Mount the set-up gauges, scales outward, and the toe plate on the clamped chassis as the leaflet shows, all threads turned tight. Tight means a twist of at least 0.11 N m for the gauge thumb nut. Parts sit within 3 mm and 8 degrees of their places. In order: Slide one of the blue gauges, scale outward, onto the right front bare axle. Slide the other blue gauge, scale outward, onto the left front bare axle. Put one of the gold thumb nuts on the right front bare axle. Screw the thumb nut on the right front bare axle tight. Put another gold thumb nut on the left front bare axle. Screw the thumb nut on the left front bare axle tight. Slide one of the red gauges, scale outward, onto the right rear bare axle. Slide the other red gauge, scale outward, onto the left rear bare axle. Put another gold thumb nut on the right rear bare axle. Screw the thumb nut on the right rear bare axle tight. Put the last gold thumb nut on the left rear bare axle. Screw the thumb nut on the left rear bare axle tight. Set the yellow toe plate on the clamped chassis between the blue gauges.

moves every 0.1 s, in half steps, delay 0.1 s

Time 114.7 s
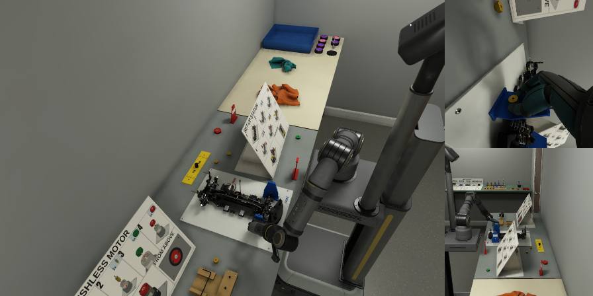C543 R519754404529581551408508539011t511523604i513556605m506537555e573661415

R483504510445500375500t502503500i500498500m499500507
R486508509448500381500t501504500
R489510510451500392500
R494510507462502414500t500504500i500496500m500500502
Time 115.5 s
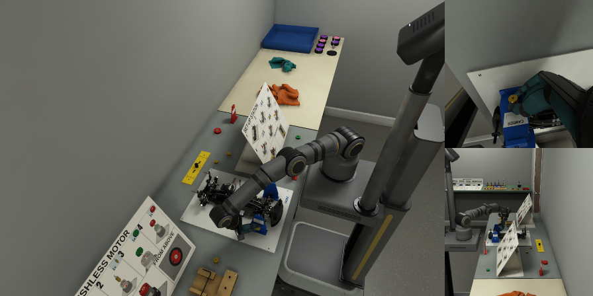C543 R518755405590536525459590517006t513526604i513553605m505536561e549689430

R506486499534500581500m500500497
R511486495544500603500t502521492m500500497
R512486492548500616500
R515490490549498623500m500500497e616448414
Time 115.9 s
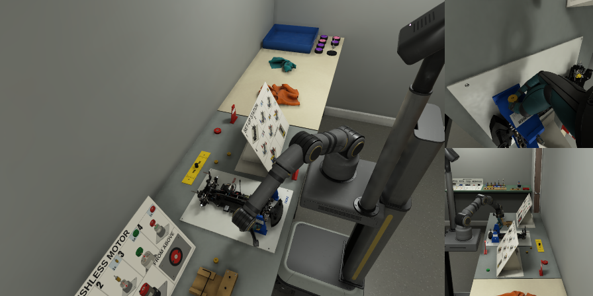C543 R518754405563568537423554534005t512527604i513552605m505537558e558668426

R516494492550498625500e612496405
R516500492548498616500
R515506495544498607500t504520492m500500498
R512508497536498591500
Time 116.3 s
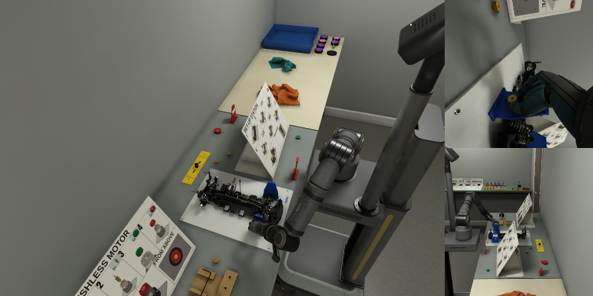C543 R519754404506580560410478538004t511527604i513552605m505537555e578663410

R508508498527498567500t504515495i503485495
R501504502511498524500t501505499i501495499m500500501
R495500503493500481500t500499500i500500499
R487496506476500440500t500498500i500500499
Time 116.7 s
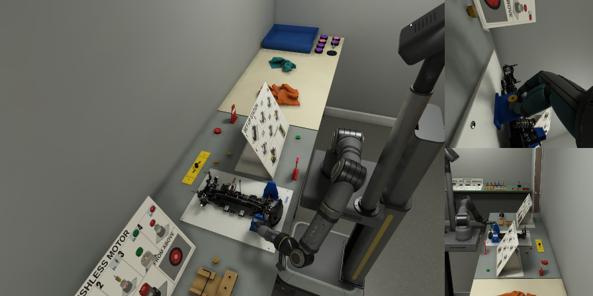C543 R520754404480569570423445532006t511527604i513553605m505537554e587675400

R486494507466502414500i500501500
R482494509457500394500t500498500i500502500
R482496509452500384500t501495500i500505500m500500501
R481500511446500377500t501494500i500505500m500500504
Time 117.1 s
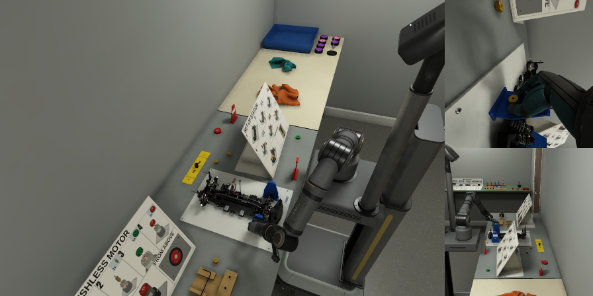C543 R519754404522581554408499539010t511524604i513555605m505537555e577663410

R483504510445500375500t502502501i500499501m500500507
R487508510449500383500
R491510509452502394500i500496500
R496510506462502416500i500496500
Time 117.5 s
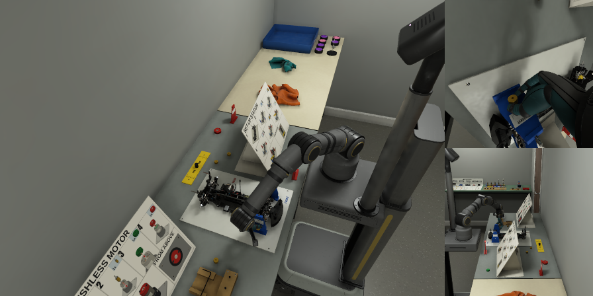C543 R518754405580553530440576525010t513524605i513556606m505537562e554675428

R498508505474502441500t501507498i501493498
R502504504492500479500t501515495i502486495m500500498
R504498503507500514500t502522492i503479492m500500497
R504490500523500553500t502523491i503480492
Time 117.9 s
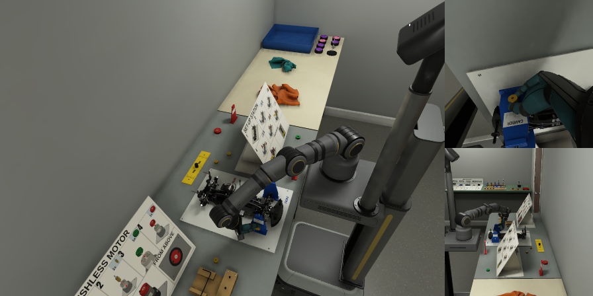C543 R518755405589538526457588518006t513526604i513552605m505537560e550686430

R508488498533500579500m500500497
R511486495542500604500
R513488494548500616500m500500497
R516490492550500625500t504521492
